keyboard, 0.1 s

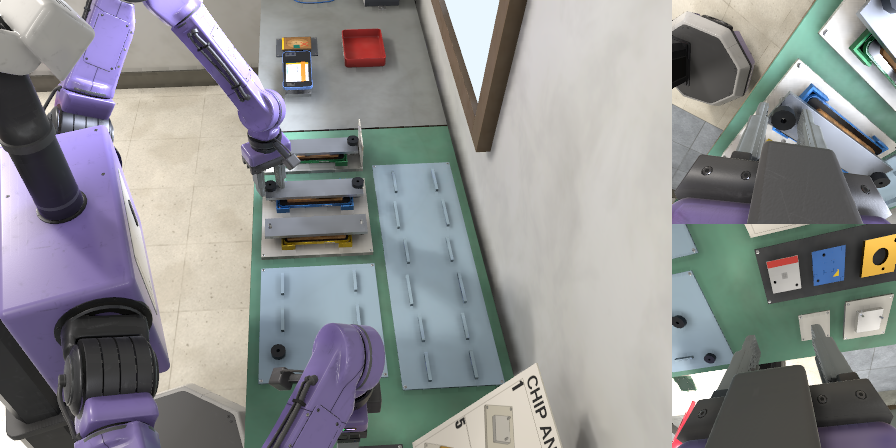R 12 898 384, 0 100 0, 6 0 -100, 63. L -147 1002 984, 0 100 0, 86 0 51, 37. Base. Camera 1879, 0 76 66, 100 0 0

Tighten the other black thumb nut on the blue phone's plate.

L> q1
